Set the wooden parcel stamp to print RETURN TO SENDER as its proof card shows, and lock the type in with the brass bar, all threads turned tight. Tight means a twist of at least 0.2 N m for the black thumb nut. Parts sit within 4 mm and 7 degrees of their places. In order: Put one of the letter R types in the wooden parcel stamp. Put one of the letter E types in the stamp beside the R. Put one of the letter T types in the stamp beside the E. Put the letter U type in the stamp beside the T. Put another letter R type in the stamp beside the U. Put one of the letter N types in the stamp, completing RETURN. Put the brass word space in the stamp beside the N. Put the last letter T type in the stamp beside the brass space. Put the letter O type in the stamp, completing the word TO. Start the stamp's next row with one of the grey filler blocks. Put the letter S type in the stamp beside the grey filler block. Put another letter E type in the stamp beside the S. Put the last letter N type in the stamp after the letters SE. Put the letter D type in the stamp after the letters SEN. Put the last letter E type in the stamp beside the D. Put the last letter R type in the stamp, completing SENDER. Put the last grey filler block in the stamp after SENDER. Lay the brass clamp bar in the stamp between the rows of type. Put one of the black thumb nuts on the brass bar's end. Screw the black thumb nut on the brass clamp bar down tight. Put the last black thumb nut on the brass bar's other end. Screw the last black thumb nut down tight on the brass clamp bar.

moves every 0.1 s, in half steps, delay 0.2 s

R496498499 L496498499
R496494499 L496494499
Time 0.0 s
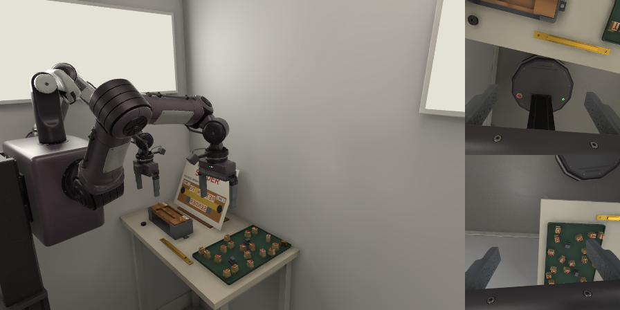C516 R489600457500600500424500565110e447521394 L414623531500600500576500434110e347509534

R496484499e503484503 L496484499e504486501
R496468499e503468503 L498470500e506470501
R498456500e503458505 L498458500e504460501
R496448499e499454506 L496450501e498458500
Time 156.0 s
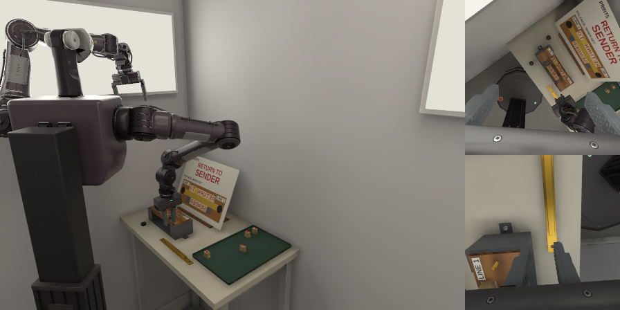C516 R433665537500600500425500433028e495561521 L388538591509599512599490503110e321474522

R514516468
R502506490
R499500498500502500500
hold
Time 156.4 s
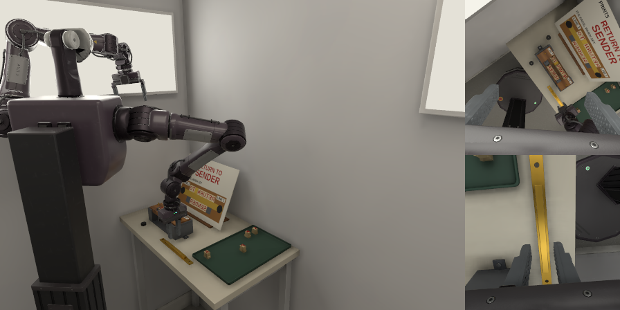C516 R439670525500600500425500434028e500559507 L388538591509599512599490503110e321474522

hold
hold
hold
hold
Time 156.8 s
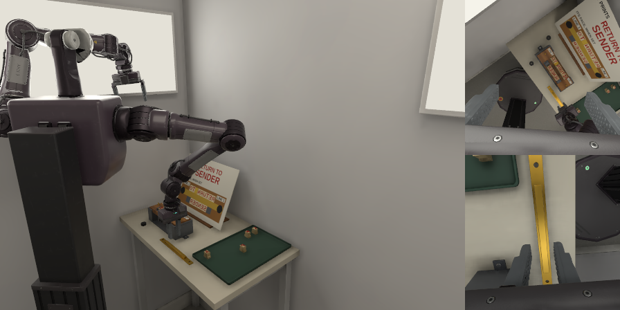C516 R439670525500600500425500434028e500559506 L387538591509599512599490503110e321474522

hold
R499504498
R499512498
R497530497e493512521
R496546499
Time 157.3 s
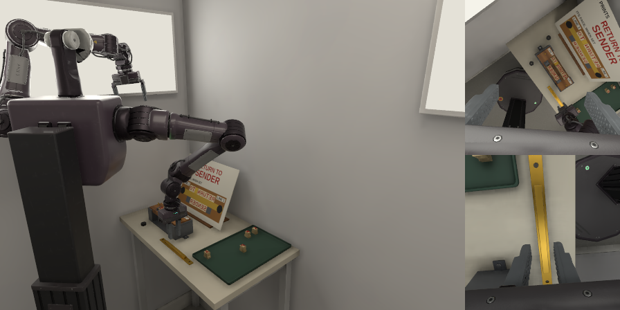C516 R439671525500600500425500434028e500559506 L387538591509599512599490503110e321474522

R498552501
R498550500
R498534500
R499516498
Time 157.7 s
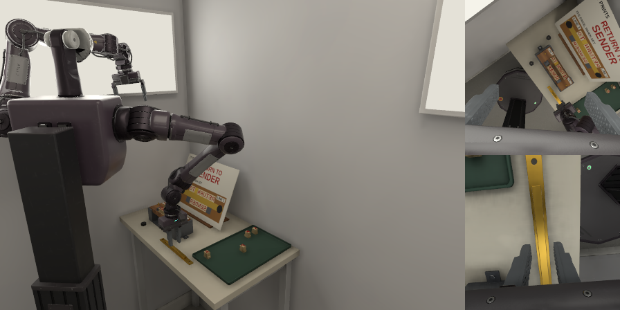C516 R439680525500600500425500434028e498563511 L388538591509599512599490503110e321474522

R499506496
hold
hold
R498498500500500500472
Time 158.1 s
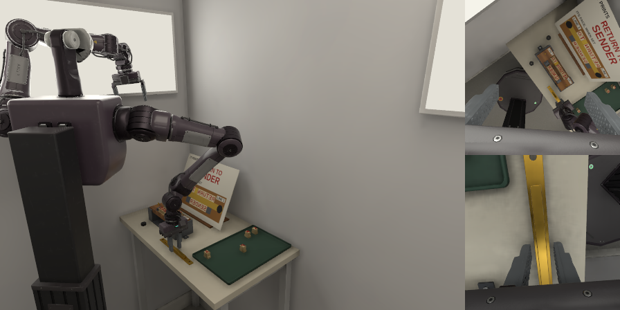C516 R439685525500600500425500434028e497566513 L388538591509599512599490503110e321474522

hold
hold
hold
hold
hold
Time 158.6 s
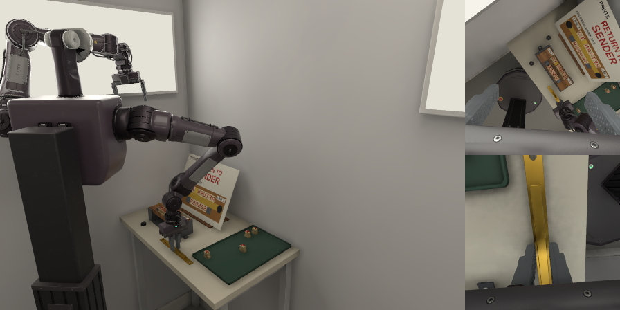C516 R439685525500600500425500434012e497566513 L388538591509599512599490503110e321474522

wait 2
R499484498
R498464500
R497432505
R492404515
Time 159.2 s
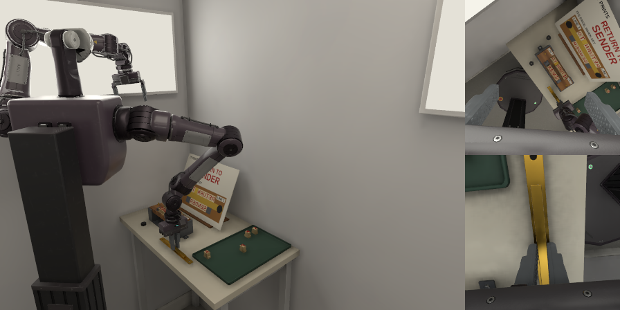C516 R439683525500600500425500434011e497565512 L388538591509599512599490503110e321474522

R482398547500500500500
R472408580e487484554
R467440601
R464470613
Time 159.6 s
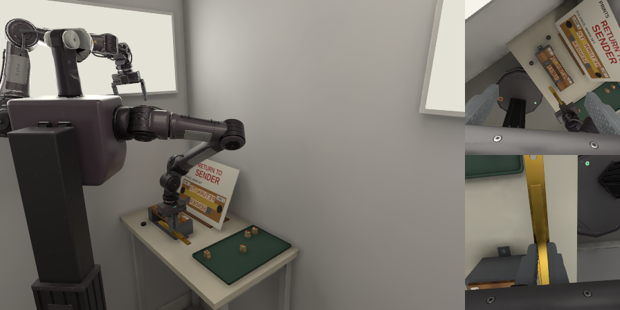C516 R436661535499600500425500434011e499558513 L388538590509599513599490503110e321474522

R461488616
R462494612
R463500608e448506576
R465506601e446506569
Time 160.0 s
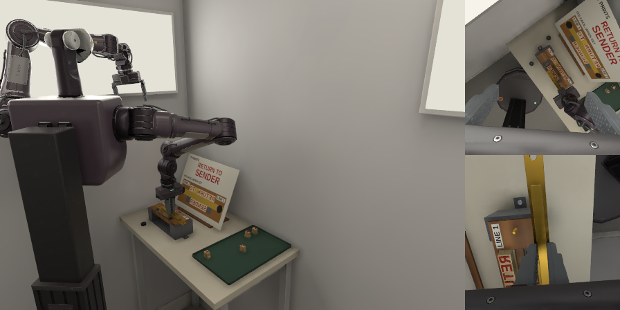C516 R429658558500600499425499434011e492560528 L387538591509599512599490503110e321474522

R474508574e457506549
R484508541
R494506515
R498504500
